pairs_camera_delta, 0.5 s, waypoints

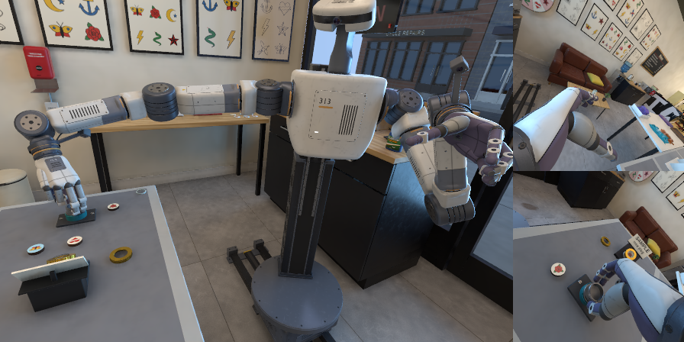R -490 93 701, -7 91 41, 76 31 -57, 39, tips 15 20 124, 24 74 125, 6 74 125, -10 40 66, -22 39 59. L 310 -33 420, -84 41 -35, -50 -35 79, 96, tips 15 12 123, 21 -106 124, 4 -106 125, -13 -107 122, -28 -104 102. Base. Camera 449, 7 -91 -41

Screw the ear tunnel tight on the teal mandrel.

R: position x=+0 y=+0 z=+0 rotation rx=-0.9 ry=+11.2 rz=+5.0 grip=-8 thumb thumb_x=+0 thumb_y=-1 thumb_z=+0 index index_x=+0 index_y=-10 index_z=+1 middle middle_x=+0 middle_y=-9 middle_z=+1 ring ring_x=+0 ring_y=+0 ring_z=-1 little little_x=+0 little_y=+0 little_z=+0 | L: position x=+0 y=+0 z=+0 | base forward=+0 left=+0 turn_left=+0.0
